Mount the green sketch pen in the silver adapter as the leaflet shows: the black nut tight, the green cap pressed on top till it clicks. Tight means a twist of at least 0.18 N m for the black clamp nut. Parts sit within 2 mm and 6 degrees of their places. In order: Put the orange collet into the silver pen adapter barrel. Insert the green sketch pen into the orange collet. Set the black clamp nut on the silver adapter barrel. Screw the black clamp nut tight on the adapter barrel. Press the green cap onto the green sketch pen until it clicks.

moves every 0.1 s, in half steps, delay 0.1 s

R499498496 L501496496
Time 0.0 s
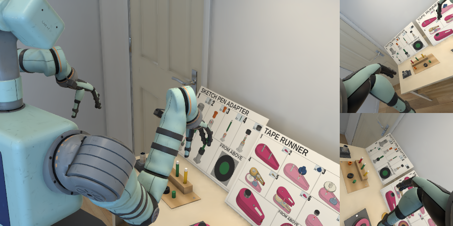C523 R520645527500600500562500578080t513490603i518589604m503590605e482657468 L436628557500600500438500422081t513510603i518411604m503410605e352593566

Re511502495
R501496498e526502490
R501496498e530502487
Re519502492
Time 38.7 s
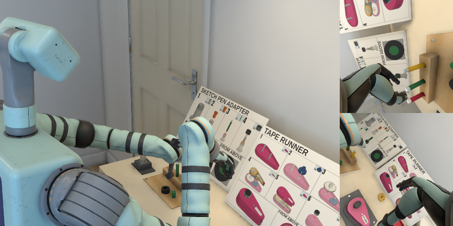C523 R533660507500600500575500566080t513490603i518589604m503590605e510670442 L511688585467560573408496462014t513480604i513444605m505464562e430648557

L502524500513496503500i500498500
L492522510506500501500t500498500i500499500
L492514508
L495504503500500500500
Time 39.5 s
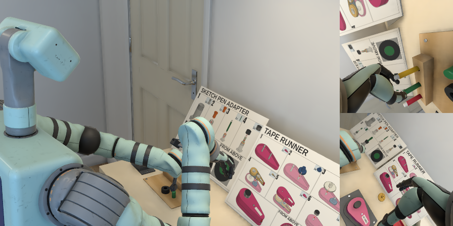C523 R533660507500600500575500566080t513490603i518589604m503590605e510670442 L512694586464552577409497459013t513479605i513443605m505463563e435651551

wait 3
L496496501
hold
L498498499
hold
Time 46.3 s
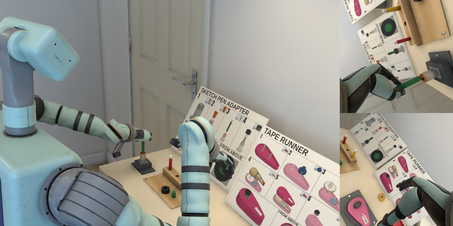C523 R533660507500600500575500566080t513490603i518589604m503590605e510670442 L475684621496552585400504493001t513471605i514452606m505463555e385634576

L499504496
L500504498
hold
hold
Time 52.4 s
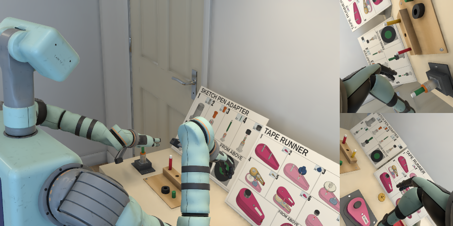C523 R533660507500600500575500566080t513490603i518589604m503590605e510670442 L478684611494550587400501493081t512510604i519413605m504418606e388637576

hold
L507500484487500499500t500493501i500503501m500503500
L515506470473502500500t500488501i500509501m500509500
L518510465467504499500t500485501i500512501m500512500
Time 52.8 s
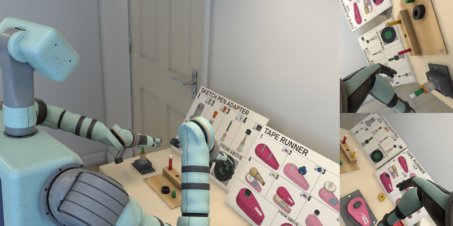C523 R533660507500600500575500566080t513490603i518589604m503590605e510670442 L479685610494553585400501493081t512509604i520412605m505411605e388637576

L520510462465504500500t500488500i500511500m500512500e517486504
L521510460465502498500t500488500i500510500m500512500e519484504
L521512460465502498500t500494500i500510500m500512500e519490502
L522510462463502500500t500494500i500509500m500505500
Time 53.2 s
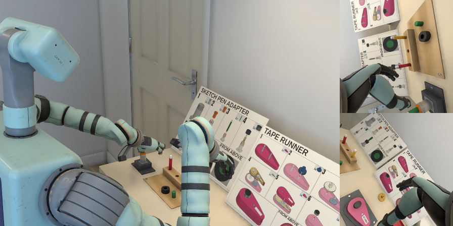C523 R533660507500600500575500566080t513490603i518589604m503590605e510671442 L483688602496573569400500495054t513492605i520426606m505426605e391634576

L520510462463504500500i500503500m500505500
L520510462463504498500t500498500m500501500
L520512461463502498500t500494499i500502499m500504499
L520512462465502498500t500499500i500502500m500501500
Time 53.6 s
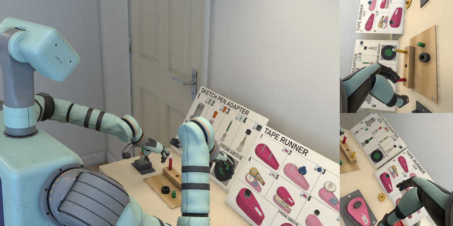C523 R533660507500600500575500566080t513490603i518589604m503590605e510671442 L488692593498589546400499498041t513487605i520433606m505433605e395633577

L522514462465504498500t500496500i500504500m500503500
L522514462463504498500t500502500i501500500m501500500
L520512462463502500500t500502500
L518516465467502499500i500499500m500499500
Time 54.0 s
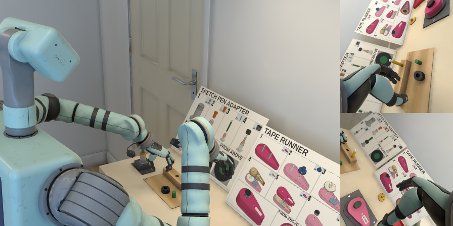C523 R533660507500600500575500566080t513490603i518589604m503590605e510671442 L493696584499598520400499500035t513484604i520436605m505436605e399633576

L517522469473502498500
L511526477485502497500
L505524486
L501514494500500500500
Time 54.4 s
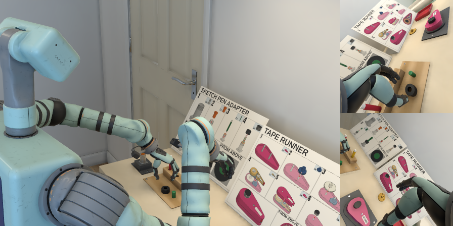C523 R533660507500600500575500566080t513490603i518589604m503590605e510671442 L497702578500600501400500501039t512486604i520435605m505435605e403637574

hold
hold
L499496496
hold
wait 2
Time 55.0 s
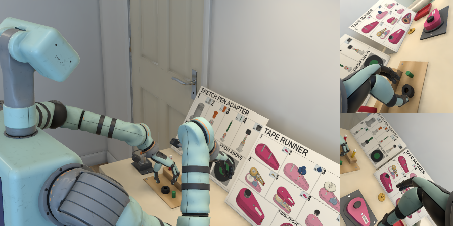C523 R533660507500600500575500566080t513490603i518589604m503590605e510671442 L497704577500600500400500501039t512486604i520435605m505435605e404638574

L500510498
L500522498
L498524499
L497524497500500500500
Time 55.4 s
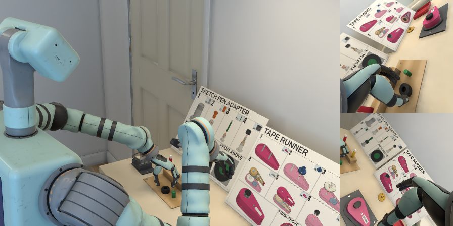C523 R533660507500600500575500566080t513490603i518589604m503590605e510671442 L497707577500600500400500501039t512486604i520435605m505435605e404640573

L499522496
L500516498
L500506498
hold
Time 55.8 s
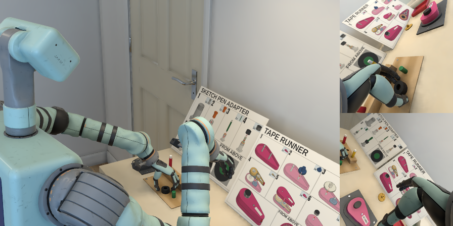C523 R533660507500600500575500566080t513490603i518589604m503590605e510671442 L497712577500600500400500501039t512486604i520435605m505435605e405643572

hold
Lt500497500i500503500m500503500
Lt500495500i500505500m500505500
Li500505500
Lt500496500i500505500m500505500
Lt500496500i500505500m500505500
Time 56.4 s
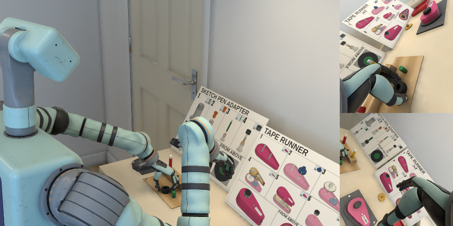C523 R533660507500600500575500566080t513490603i518589604m503590605e510671442 L497712577500600500400500501031t513483604i520439605m505439605e405643571

L497498497t500496500
Lt500499500i500501500m501500500
Lt501488497i499506498m500505498
Lt502478493i499511497m499510496
